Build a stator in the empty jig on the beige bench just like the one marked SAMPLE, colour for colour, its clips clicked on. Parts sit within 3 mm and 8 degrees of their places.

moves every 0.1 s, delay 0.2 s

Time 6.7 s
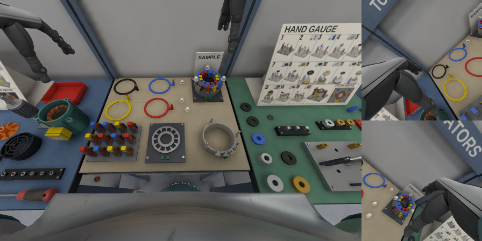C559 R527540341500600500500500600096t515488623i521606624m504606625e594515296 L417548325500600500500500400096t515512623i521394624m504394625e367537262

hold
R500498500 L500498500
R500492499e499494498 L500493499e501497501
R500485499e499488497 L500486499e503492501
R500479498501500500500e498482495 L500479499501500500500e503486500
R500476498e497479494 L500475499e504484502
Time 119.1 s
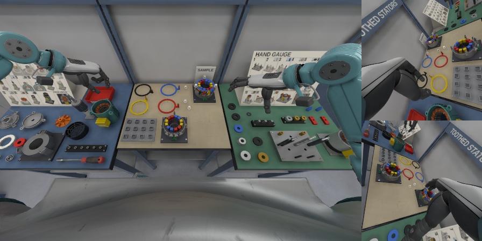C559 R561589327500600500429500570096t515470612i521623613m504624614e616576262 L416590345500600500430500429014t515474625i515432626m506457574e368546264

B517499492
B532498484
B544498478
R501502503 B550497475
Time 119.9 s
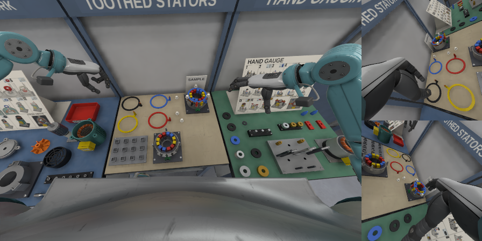C559 R561590327500600500429500570096t515470612i521623613m504624614e616576260 L416590345500600500429500429014t515474625i515432626m506457574e368546264

L499498496
R500499498
hold
hold
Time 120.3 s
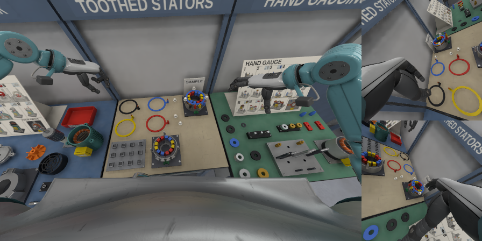C559 R561589327500600501429500570096t515470612i521623613m504624614e616576262 L416589345500600500429500429014t515474625i515432626m506457574e368546265

hold
L500500499
hold
hold
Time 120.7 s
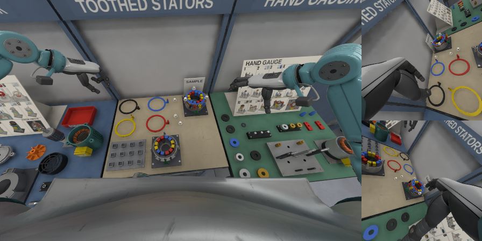C559 R561589327500600500429500570096t515470612i521623613m504624614e616576262 L416590345500600500429500429014t515474625i515432626m506457574e368546265

L505509506502509502500
L510519511505519504500
L515534515507526505500
L516545517509529505500
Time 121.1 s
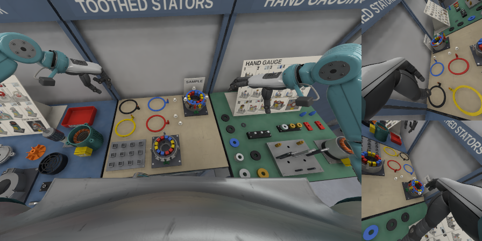C559 R561589327500600500429500570096t515470612i521623613m504624614e616576262 L418594347497600503421500439014t515474625i515432626m506457574e370549268

L516552517510530504500
L515553518511531503500
L515553518511531502500
L515552518511530502500
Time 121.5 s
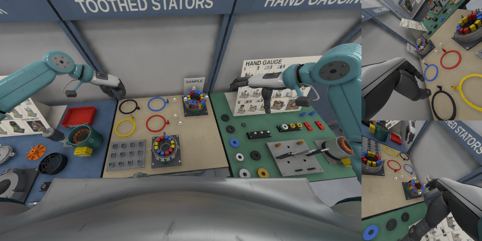C559 R561589327500600500429500570096t515470612i521623613m504624614e616576262 L424614355497598518402501478014t515474625i515432626m506457574e379560278

L513551517510528501500
L511547514509524500500
L506529508506515500500
L502510503
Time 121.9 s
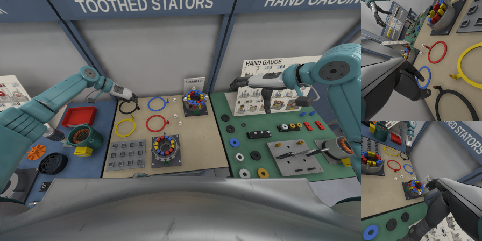C559 R561589327500600500429500570096t515470612i521623613m504624614e616576262 L431636363507595531402501519014t515474625i515432626m506457574e396571288

hold
L499500500
hold
hold
